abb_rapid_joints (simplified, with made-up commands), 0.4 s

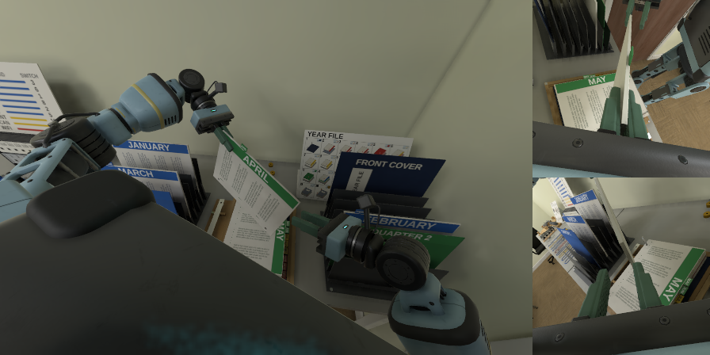R joints 35 16 -44 118 59 -55 -3, 369 94 279, 17 93 -32, 90 -28 -33, 30. L joints 81 63 -63 75 134 -100 -78, 444 355 355, -23 -78 -58, -97 17 16, 5. Torso joints 503. Base. Head 30 45. Camera 103 41 681, 61 35 -71, 50 -87 0
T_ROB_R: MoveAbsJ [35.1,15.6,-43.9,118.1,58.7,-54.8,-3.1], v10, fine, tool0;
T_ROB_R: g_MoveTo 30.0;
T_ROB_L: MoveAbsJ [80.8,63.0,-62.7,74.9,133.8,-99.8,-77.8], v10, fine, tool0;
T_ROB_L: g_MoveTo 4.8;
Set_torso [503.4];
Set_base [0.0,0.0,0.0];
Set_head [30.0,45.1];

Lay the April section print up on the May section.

T_ROB_R: MoveAbsJ [52.4,11.4,-48.0,113.2,61.5,-70.4,-1.6], v200, fine, tool0;
T_ROB_L: MoveAbsJ [81.7,62.1,-62.7,74.0,133.2,-102.7,-78.6], v20, fine, tool0;
T_ROB_L: g_MoveTo 0.0;
